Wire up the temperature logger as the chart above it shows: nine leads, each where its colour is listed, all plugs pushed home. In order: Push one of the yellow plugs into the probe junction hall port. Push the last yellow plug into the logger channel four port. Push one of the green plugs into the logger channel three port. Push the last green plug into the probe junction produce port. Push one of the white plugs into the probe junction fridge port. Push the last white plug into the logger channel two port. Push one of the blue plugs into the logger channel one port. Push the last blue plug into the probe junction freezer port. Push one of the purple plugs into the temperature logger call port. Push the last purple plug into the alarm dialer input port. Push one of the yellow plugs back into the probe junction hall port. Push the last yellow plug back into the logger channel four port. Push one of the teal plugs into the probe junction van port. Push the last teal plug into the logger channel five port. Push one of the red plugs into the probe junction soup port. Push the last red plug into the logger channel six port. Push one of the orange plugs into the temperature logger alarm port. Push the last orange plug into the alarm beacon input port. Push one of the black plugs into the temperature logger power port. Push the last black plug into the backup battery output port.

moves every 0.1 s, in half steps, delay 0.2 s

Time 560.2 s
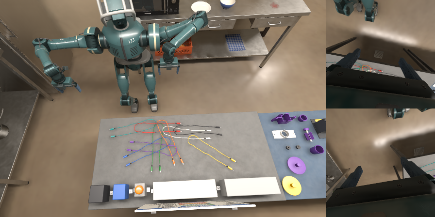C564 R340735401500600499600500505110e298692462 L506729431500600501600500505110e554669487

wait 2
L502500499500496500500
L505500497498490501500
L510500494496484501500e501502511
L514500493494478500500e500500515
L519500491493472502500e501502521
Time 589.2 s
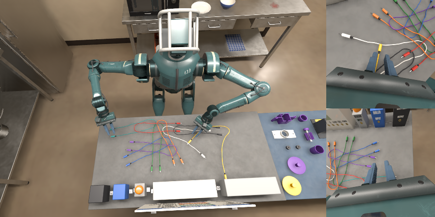C564 R415747330520576439405500469022e383714435 L547778334456576453427500569022e638711382

L478538476
L484534482
L490526488e484510484
L494516492
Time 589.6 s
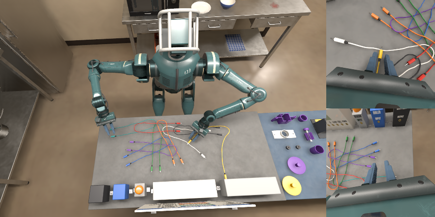C564 R415747329520576439405500469022e383714435 L543786329455577454428500569022e633716376

L496508496
hold
hold
L502500500500500500478
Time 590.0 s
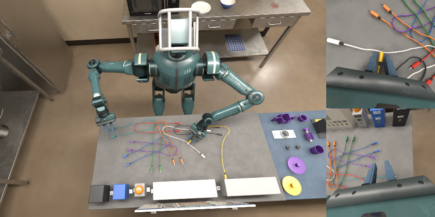C564 R415747330520576439405500469022e383714435 L541789327455576453428500569022e632717374

hold
L500500500
hold
hold
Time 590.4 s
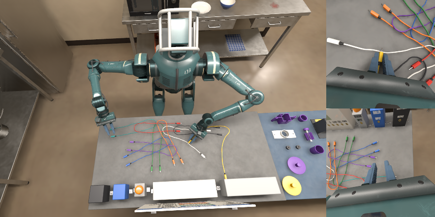C564 R415747330520576439405500469022e383714435 L541789327455576453428500569011e632717374

hold
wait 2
L498472494500494500500
L496444482500486500500
L492426450500470500500
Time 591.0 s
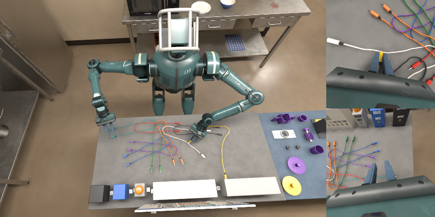C564 R415747329520576439405500469022e383714435 L541787327456576453427500568011e632716374

L487428418500458500500e456476452
L481446390500448500500e437484435
L477468378500444500500e417496429
L479492374498442502500e405510433
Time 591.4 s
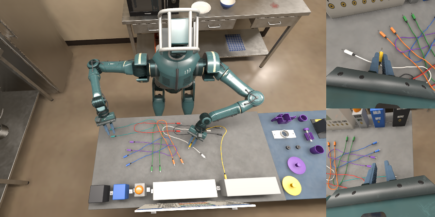C564 R415747330520576439405500469022e383714435 L539773311471576442411500545011e624711366

L481508372498444500500
L483522382498452500500
L487530398498462500500
L495530426498474500500
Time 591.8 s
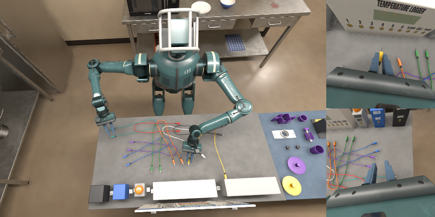C564 R415747329520576439405500469022e383714435 L534774285495576435400500508011e604715353

L500526452498486500500
L502514476498494500500
hold
hold
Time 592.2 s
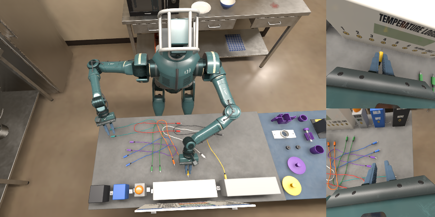C564 R415747329520576439405500469022e383714435 L534778274504575434400500494011e593719350

L500502500
hold
hold
L498504490
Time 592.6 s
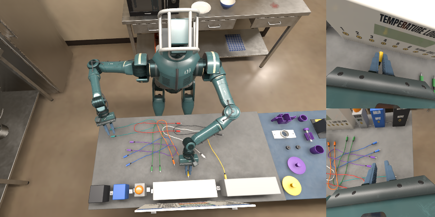C564 R415747330520576439405500469022e383714435 L534778274504575434400500494011e593719350

L498506482
L500506480
L500502484
L500500486
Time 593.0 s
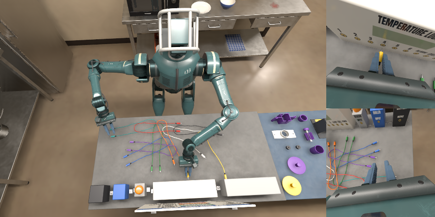C564 R415747329520576439405500469022e383714435 L534779271504575434400500494011e591719350

L500498486
L502498480
L502498474
L504496464
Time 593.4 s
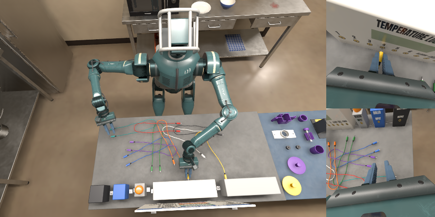C564 R415746330520576438405500469022e383714435 L533779270504576435400500494011e590719350

L504492456
L504490456
L504490466
L502498492
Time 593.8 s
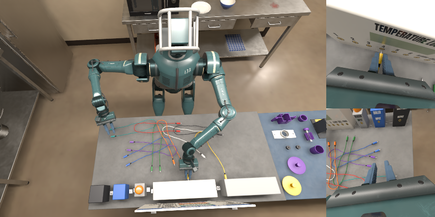C564 R415747330520576439405500469022e383714435 L534779266504577436400500494011e587719349

L502500500
L502502502
hold
hold
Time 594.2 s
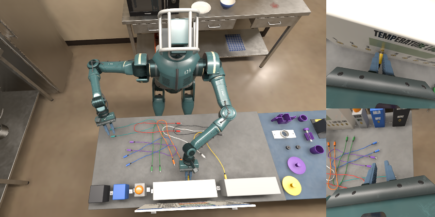C564 R415747329520576439405500469022e383714435 L534779266503575434400500495011e588720349

hold
L502502502500500500510
L502502502500500500507
hold
hold
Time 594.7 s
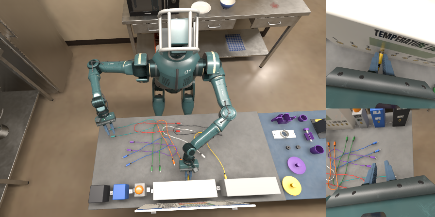C564 R415747329520576439405500469022e383714435 L534780266503575434400500495020e589720349

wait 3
L498500502502500500500
L498500504504500500500
L500500504504500500500
hold
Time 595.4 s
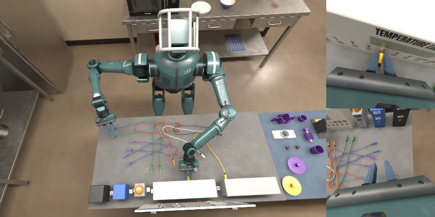C564 R415747330520576439405500469022e383714435 L534780266503575434400500495018e588720349

hold
L500500500500500500482
hold
hold
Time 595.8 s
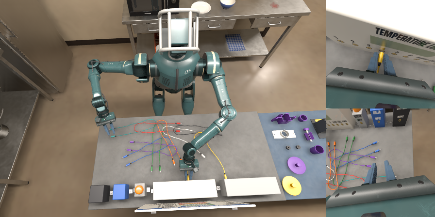C564 R415747330520576439405500469022e383714435 L534780267503576436400500495018e588720349

hold
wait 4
L502500496
L502502490
L502498482
